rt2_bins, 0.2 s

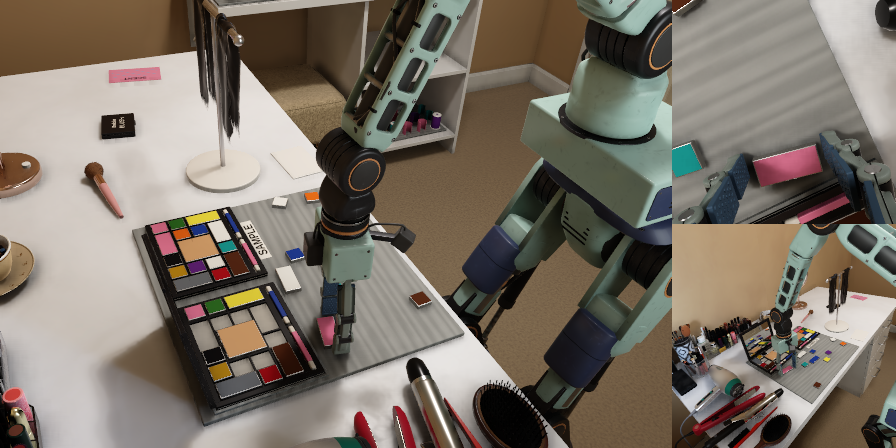R 512 40 32, 1 -1 -100, 21 98 0, 69. Base. Camera 832 635 732, -37 -70 -61, -90 43 5

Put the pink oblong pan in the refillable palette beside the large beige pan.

0 128 128 128 128 128 128 154 128 128 128
